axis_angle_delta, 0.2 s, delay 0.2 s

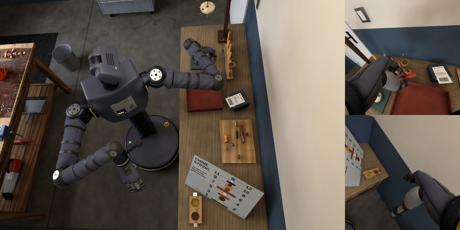R 497 -73 1263, 0 0 -100, 100 0 0, 96, tips 15 -12 123, 21 106 124, 4 106 125, -13 107 122, -28 104 102. L -9 621 1078, 42 7 -90, 17 -99 0, 5, tips 16 -32 124, 16 -59 126, 7 -45 66, -10 -42 59, -22 -41 53. Camera 783 125 2424, -39 7 -92, 43 90 -12

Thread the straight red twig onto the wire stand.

right position: 0.0 0.0 0.0; rotation: -0.53 -0.63 -0.57 0.1
left position: -9.5 0.7 3.1; rotation: -0.01 -0.01 1.00 7.6; gripper: 0.0; thumb: 0.1 -0.6 -0.2; index: 0.1 0.6 -0.2; middle: 0.0 0.0 0.0; ring: 0.0 0.0 0.0; little: 0.0 0.0 0.0
